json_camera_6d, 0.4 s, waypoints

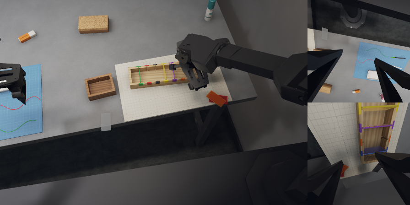R 122 -85 818, 17 25 95, -31 -90 30, 66. L -346 -3 620, 4 47 88, -99 13 -3, 66. Camera 767, 0 -43 -90
{"right": {"position": [0.122, -0.085, 0.818], "rotation": [-0.935, 0.347, 0.076, -0.311, -0.903, 0.296], "gripper": 0.066}, "left": {"position": [-0.346, -0.003, 0.620], "rotation": [0.128, 0.875, -0.467, -0.991, 0.130, -0.026], "gripper": 0.066}}

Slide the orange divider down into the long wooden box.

{"right": {"position": [0.173, -0.046, 0.810], "rotation": [-0.685, 0.657, 0.315, -0.611, -0.754, 0.243], "gripper": 0.066}, "left": {"position": [-0.346, -0.003, 0.620], "rotation": [0.127, 0.874, -0.468, -0.991, 0.130, -0.027], "gripper": 0.066}}
